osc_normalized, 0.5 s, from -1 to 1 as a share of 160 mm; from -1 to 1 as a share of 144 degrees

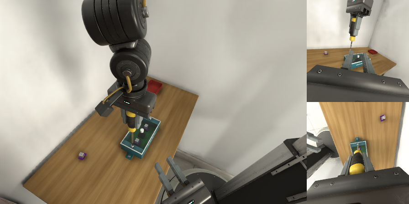R 434 -191 941, 0 0 -100, 85 -53 0, 29. L 354 -73 894, 35 -94 0, -94 -35 0, 28. Camera 450 83 1326, -17 -66 -73, -98 15 10

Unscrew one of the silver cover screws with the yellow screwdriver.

[0.008, -0.017, -0.002, 0.001, 0.000, -0.444, 1.00, 0.000, 0.000, 0.000, 0.000, 0.000, 0.000, 0.49]
